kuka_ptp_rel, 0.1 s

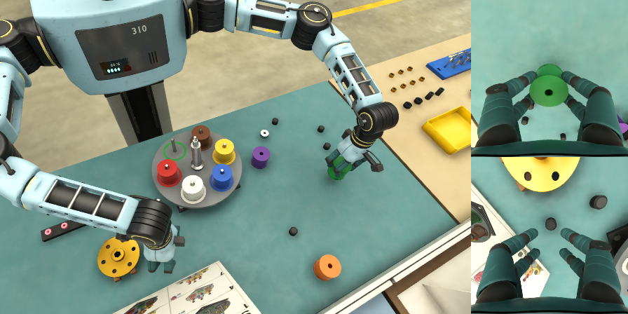R joints 87 20 -99 72 -90 79 82, 545 -85 57, 0 -1 -100, -87 50 0, 33, tips 19 -25 131, 19 24 131, -19 24 131, -19 -24 131. L joints 89 61 -99 67 -87 80 -85, 534 467 80, 1 1 -100, 0 -100 -1, 35, tips 19 25 130, 19 -26 130, -19 -27 131, -19 26 130. Torso joints 730. Base. Camera 751 -51 783, -45 29 -84, 44 89 7

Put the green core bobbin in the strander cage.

R: PTP_REL {A1 -0.25, A2 -0.01, A3 0.22, A4 -0.08, A5 -0.24, A6 0.06, A7 -0.04}
R: GRIP(32.8)
L: PTP_REL {A1 1.67, A2 2.15, A3 -0.64, A4 6.57, A5 -0.45, A6 0.82, A7 4.41}
L: GRIP(19.8)
SET_torso({t1 0.8})
